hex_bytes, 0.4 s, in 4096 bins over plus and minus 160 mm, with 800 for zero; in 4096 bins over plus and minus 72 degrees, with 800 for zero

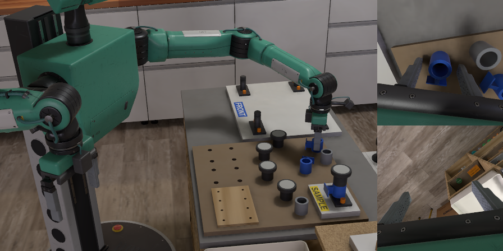R -261 611 829, 0 100 0, 46 0 89, 110. L 389 893 1471, -1 100 0, -26 0 -96, 63. Base. Camera 942, -3 48 88, 100 5 0

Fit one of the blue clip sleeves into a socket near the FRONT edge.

8008008008008008000008088008238008008006E8800800800
